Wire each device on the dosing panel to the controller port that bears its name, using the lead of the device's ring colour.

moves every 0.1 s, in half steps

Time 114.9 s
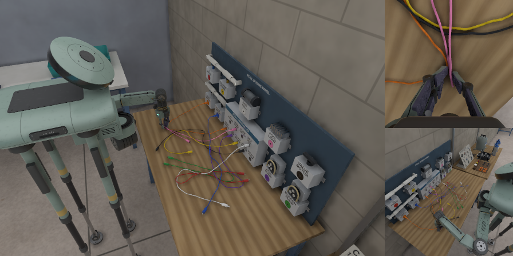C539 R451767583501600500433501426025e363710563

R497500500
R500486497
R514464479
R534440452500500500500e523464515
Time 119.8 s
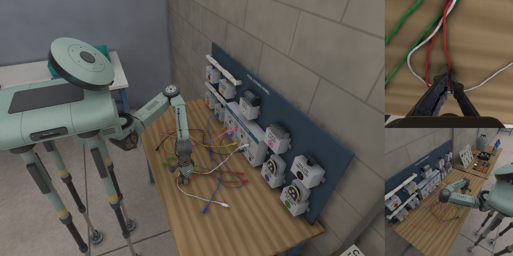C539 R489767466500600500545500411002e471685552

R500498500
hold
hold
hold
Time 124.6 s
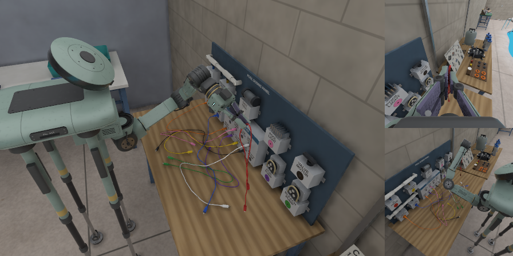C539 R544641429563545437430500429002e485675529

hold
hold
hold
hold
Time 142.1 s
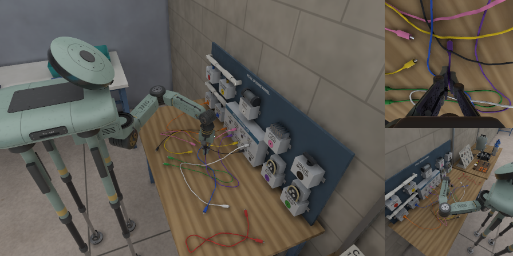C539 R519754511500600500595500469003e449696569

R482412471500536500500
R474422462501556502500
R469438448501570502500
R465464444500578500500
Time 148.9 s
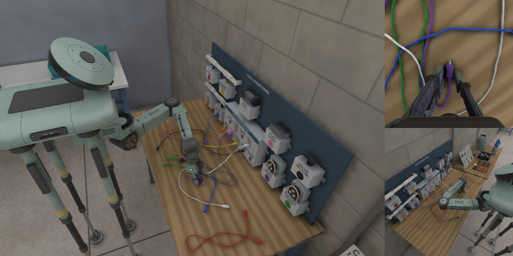C539 R506766466517598494464501407020e470709556

hold
hold
hold
hold
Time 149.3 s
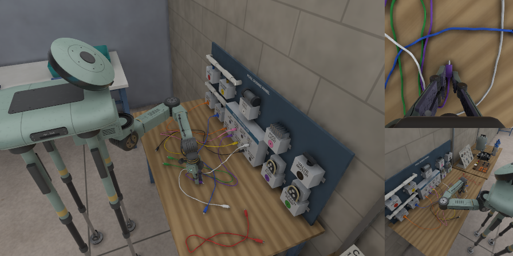C539 R506766466517598494464500407013e470708556

hold
hold
hold
R499498498
R499482498
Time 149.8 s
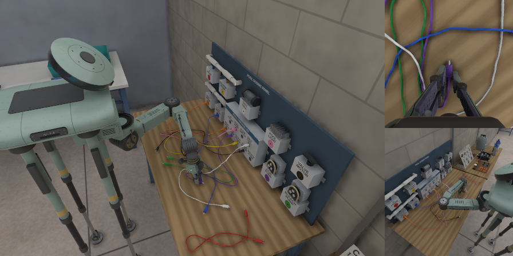C539 R505766466516598494464500407013e470708556

R503460497500498500500
R514428492500488500500
R531412481500476500500
R560422467500464497500e548444448
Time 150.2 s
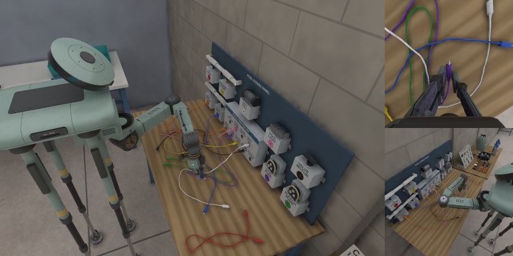C539 R508753464517598495472500404013e473702553

R587444455500456497500e560450431
R606466450500454497500e564464420
R609484451500456497500e558480420
R614498457499458496500e553488419
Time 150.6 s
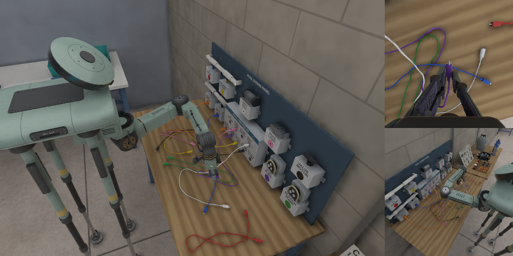C539 R528744454518598501503501400013e486694538

R618506464499460496500e545498425
R621514477499464496500e537502431
R619522492501472494500
R622526507501480494500
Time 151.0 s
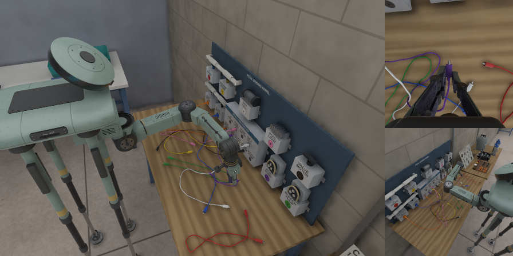C539 R553747449519598506528500404013e494694522

R619530520500486497500
R607530524e516516456
R591526524500498497500e516512456
R562520519e510510471
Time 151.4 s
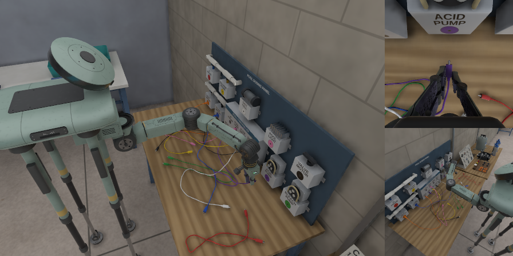C539 R573752453518598507535500406013e499698512

R537516514
R516510507
hold
hold
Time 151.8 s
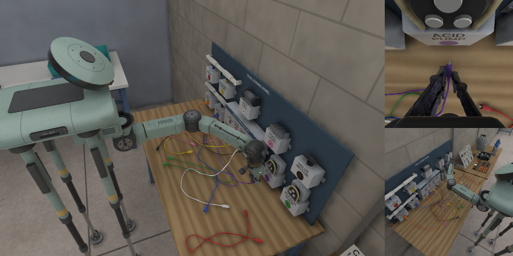C539 R580754455519598507535500406013e499699509

hold
R520500509
R537500517
R538500516
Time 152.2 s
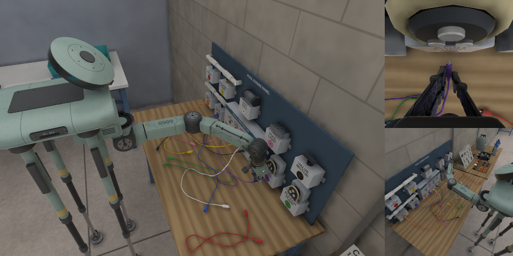C539 R584754457519598507535500406013e500700507

R529500510
R522498508
R517500505
R515500506
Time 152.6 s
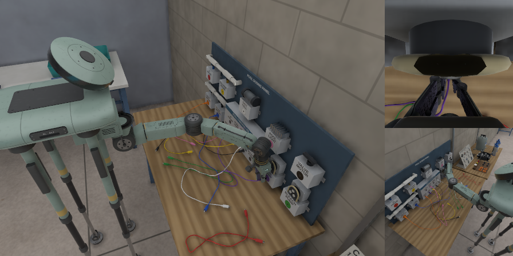C539 R588754458519598507535500406013e501700503

R518502506
R522502508
R525502508
hold
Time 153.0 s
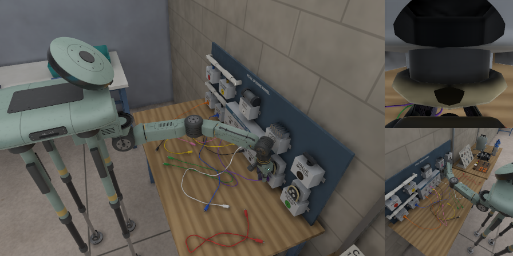C539 R590754459517598507535500406013e501701500

hold
R515502506
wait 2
R507502502
R500502500
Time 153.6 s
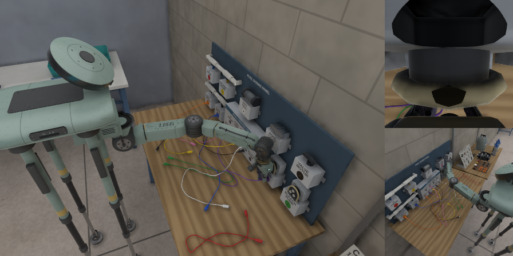C539 R590754459518598507535500406013e501701500

R497502500
hold
hold
R500500500500498500517
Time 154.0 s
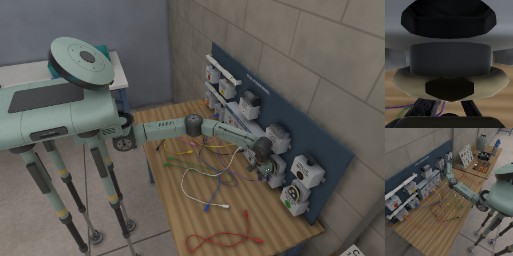C539 R590754459520598507535500406013e501701502

hold
hold
hold
hold
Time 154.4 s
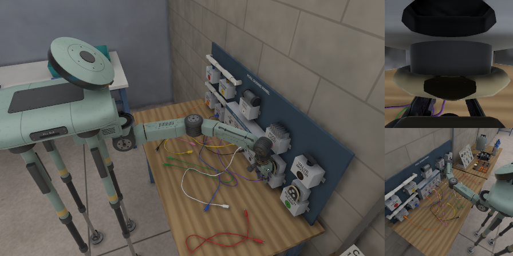C539 R590754459520598507535500406030e501701502

hold
R497498500
R486484496e498482510
R470466488500502500500
R440454476500506500500
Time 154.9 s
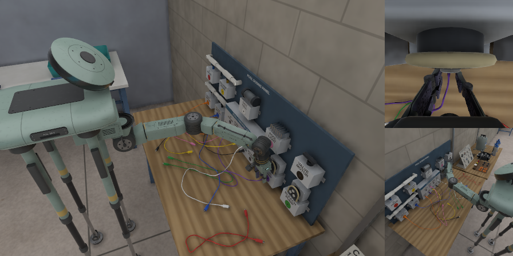C539 R587751458520598507535500406030e500698504

R412454468500512500500
R403460462501538502500
R407468464500564503500e479488560
R417478467500580503500e482490551
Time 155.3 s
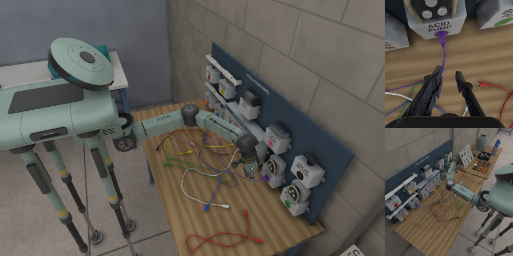C539 R569742450521598503510500401030e497694517

R420484467500586503500e482498545
R425488468501584504500e486510534
R428490468501584504500e490512526
R428494465501586504500e494512518
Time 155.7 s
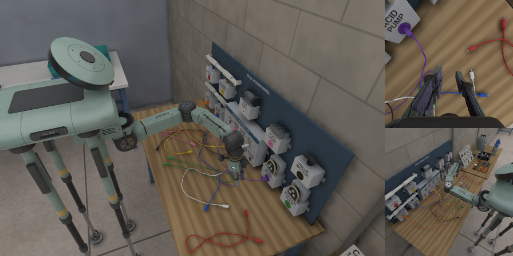C539 R552739444518598491451501413030e493695525

R427498464500586503500e496516514
R430502464501584502500e499518506
R430506464501584502500e503518497
R430510461501586502500e507518489
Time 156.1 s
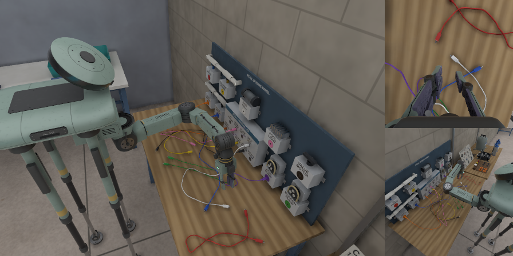C539 R537739436509598483410501457030e493698526

R432514460501584502500e509520485
R432520460501584502500e512524477
R435526460501582502500e512526477
R437534463501576502500
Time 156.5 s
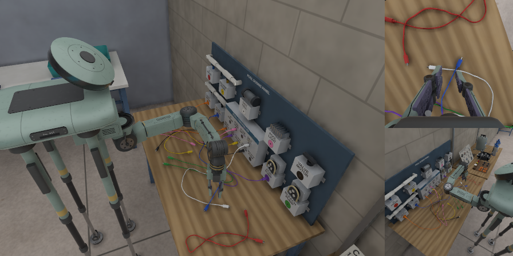C539 R523743428498598482401501516030e495702522

R445542467501564502500
R464540478501540502500
R481532489500516500500
R492518496
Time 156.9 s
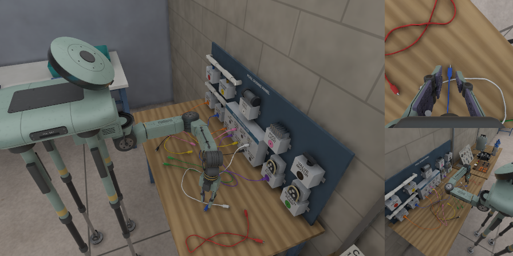C539 R515751423492599485412500547030e497708518

hold
hold
hold
hold
R506512511500502500494
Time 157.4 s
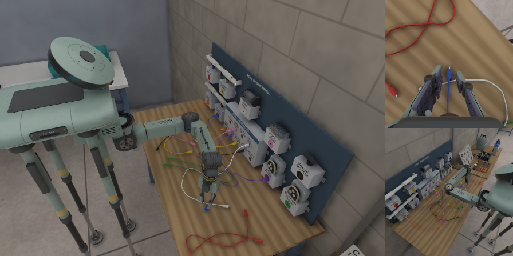C539 R515752423492598485412500547030e497708518

R509528518500506500500
R509542518500506500500e494518512
R506548511500506500500e494520512
R504546505e497520505
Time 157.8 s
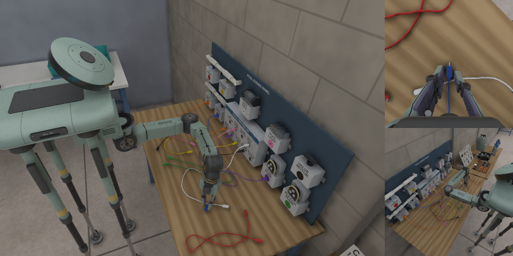C539 R516761426491598485414500550024e496712521

R501538502
R500526500
R500516500
R500508500
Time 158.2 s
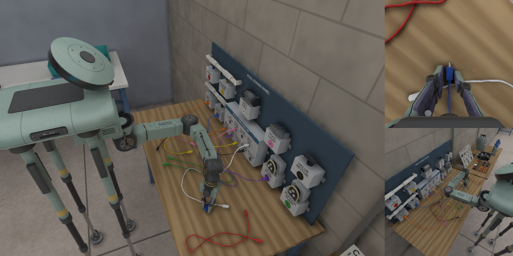C539 R516766426492598485414500550024e495715521

R501504502
R503504507
R507504512
R507504512
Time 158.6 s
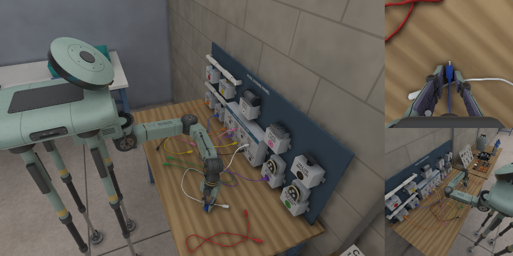C539 R517766427492598485414501551024e495716522

hold
hold
hold
R501504502501498502476
hold
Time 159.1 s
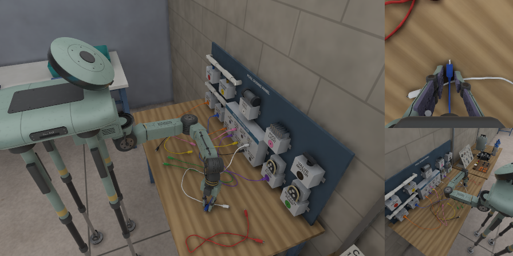C539 R517766428492598485414501550022e495716523

hold
hold
hold
hold
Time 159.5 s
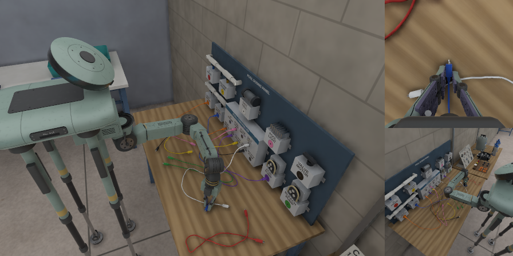C539 R518766428492598485413500550013e495716523

hold
hold
hold
R498500501
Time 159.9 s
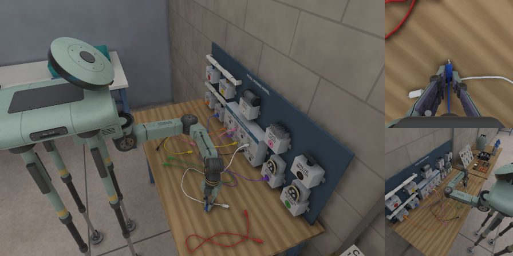C539 R518766428492598485413500550013e495716523

R498492501
R498478501
R500462500
R500448500e503468497
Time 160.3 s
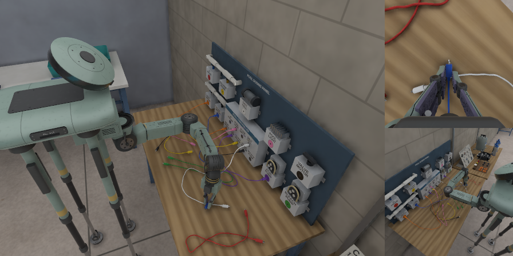C539 R517760428491598485413500550013e495714522

R500454500
hold
R500496500
hold
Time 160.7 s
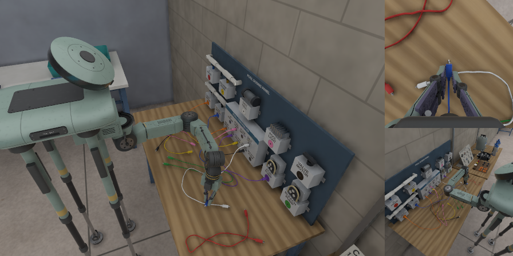C539 R517756428491598485413500550013e495710522

hold
R500492500500488500500
R501482502500474500500
R503470510499452498500
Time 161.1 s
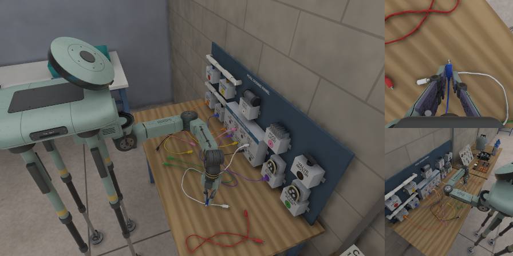C539 R518753428493598484408500538013e495709523

R507464525499434498500e485476533
R514464546498426501500e476472547
R520466563498422501500e470476555
R523470579498420501500e460476565
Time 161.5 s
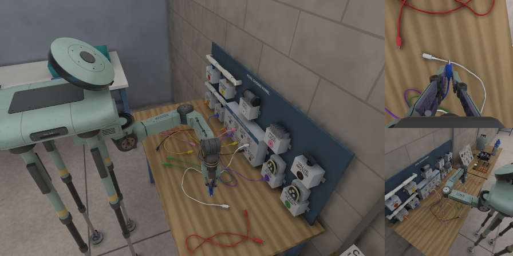C539 R521746439503598482401500484013e491704532

R527472591498420501500
R532476600500420500500
R535478608500420500500
R535480610500422500500e447478558
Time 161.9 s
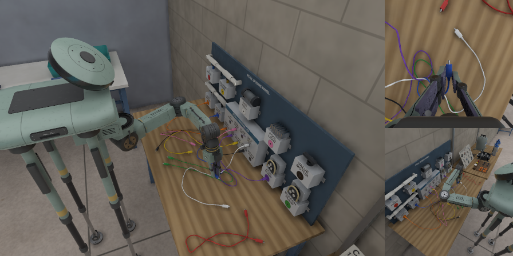C539 R527741460513598485425500433013e480701546

R539480615500420500500e446476554
R542482615500422500500e450478546
R542486613502424499500e458480534
R543486611502424499500e464478526
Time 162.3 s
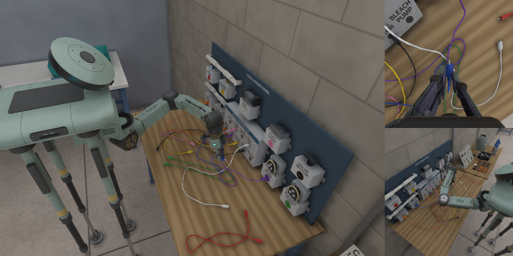C539 R536737484519598494473500404013e470696556

R545486610502424499500
R551488611502424499500
R554490605502428499500
R554494590500448497500e497488500
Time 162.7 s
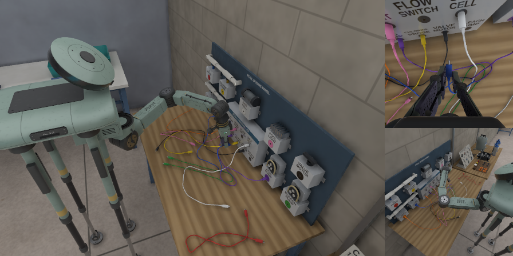C539 R546735506519598505525500403013e465694559

R555496574502466499500e502488496
R543498547502484499500
R530500525
R515500509
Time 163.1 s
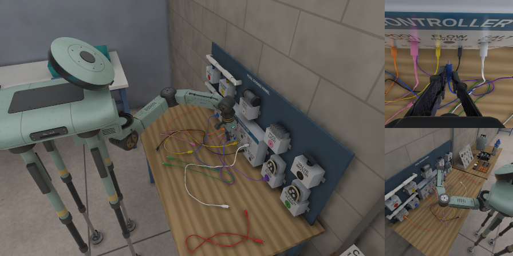C539 R554735516519598507536500407013e467692557

R506500501
hold
hold
R518500506
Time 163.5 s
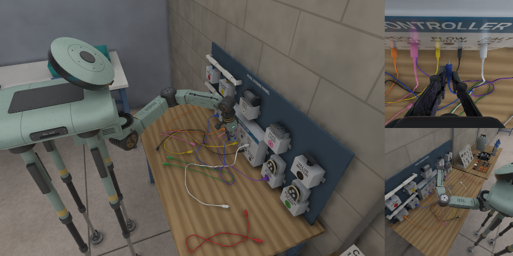C539 R555735516519598507535500406013e467692557

R536500512
R538500513
R529500510
R519500508
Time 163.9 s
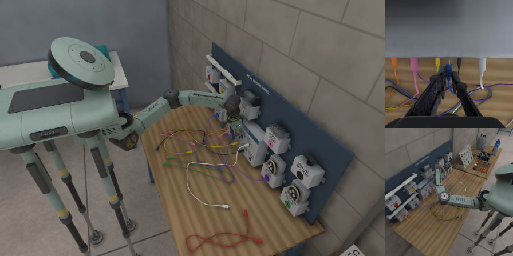C539 R562734518519598507535500406013e471693554

R515500506
R515500506
R519500505
R521500506
